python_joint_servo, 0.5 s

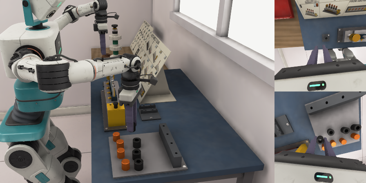R joints 118 65 -121 111 99 -81 68, 421 -329 59, 1 0 -100, -43 -90 0, 31. L joints 113 66 -88 121 -70 105 -119, 353 284 180, 0 0 -100, 7 -100 0, 21. Torso joints 333. Base. Camera 294 -1216 627, 15 89 -43, 99 -17 -1
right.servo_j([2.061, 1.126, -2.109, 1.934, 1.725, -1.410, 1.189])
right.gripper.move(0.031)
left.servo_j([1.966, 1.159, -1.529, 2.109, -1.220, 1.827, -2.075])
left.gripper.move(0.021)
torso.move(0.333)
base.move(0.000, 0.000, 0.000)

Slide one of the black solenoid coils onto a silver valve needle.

right.servo_j([2.224, 0.894, -1.977, 1.938, 1.975, -1.547, 1.405])
right.gripper.move(0.021)
left.servo_j([1.968, 1.158, -1.528, 2.107, -1.217, 1.830, -2.076])
torso.move(0.331)
